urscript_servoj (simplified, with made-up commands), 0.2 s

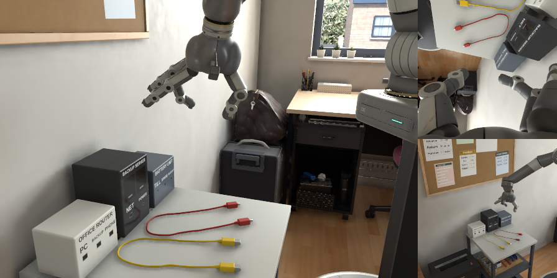R joints -9 23 3 104 -47 68 23, 593 -4 299, 6 -38 -92, 97 -20 15, 64, tips 0 -54 176, 30 125 157, 0 33 161, -30 124 157. Torso joints 751. Base. Camera 740 754 468, -19 -93 -30, -98 20 1
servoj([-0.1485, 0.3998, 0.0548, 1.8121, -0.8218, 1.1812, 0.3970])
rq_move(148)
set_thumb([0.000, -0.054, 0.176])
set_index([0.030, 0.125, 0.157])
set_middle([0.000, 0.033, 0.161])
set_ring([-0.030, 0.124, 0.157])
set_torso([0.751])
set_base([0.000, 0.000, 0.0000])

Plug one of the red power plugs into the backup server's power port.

servoj([-0.0791, 0.4884, 0.0977, 1.7544, -0.8002, 1.2539, 0.0246])
rq_move(178)
set_thumb([0.000, -0.042, 0.167])
set_index([0.030, 0.124, 0.157])
set_middle([0.000, 0.025, 0.160])
set_base([0.000, 0.000, -0.0005])
